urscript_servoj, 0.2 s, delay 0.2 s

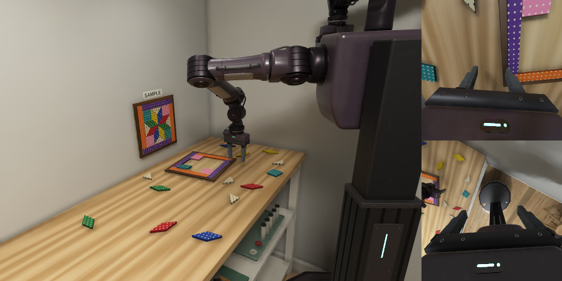R joints 164 11 -109 109 -57 68 -164, 307 27 471, 0 0 -100, 0 -100 0, 110. L joints 63 90 -91 117 -64 -12 78, 316 407 48, 0 0 -100, 57 82 0, 59. Torso joints 765. Base. Camera -807 433 528, 94 8 -33, 7 -100 -4
servoj([2.8664, 0.2000, -1.8945, 1.8940, -0.9884, 1.1798, -2.8582]) # right
rq_move(0) # right
servoj([1.0992, 1.5793, -1.5936, 2.0339, -1.1178, -0.2177, 1.3646]) # left
rq_move(118) # left
set_torso([0.765])
set_base([0.000, 0.000, 0.0000])

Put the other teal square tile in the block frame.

servoj([2.8663, 0.1988, -1.8947, 1.8927, -0.9883, 1.1796, -2.8585]) # right
servoj([1.0698, 1.4592, -1.6606, 2.2898, -1.1415, -0.4182, 1.5908]) # left
set_base([0.000, 0.000, 0.0003])
